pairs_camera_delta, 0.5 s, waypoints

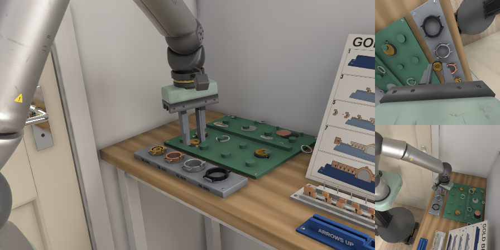R 14 27 893, 9 93 35, -92 22 -33, 24. Camera 404, -9 -93 -35

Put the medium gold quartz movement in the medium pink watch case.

position x=-38 y=+10 z=+16 rotation rx=-2.0 ry=-23.5 rz=-8.6 grip=-3
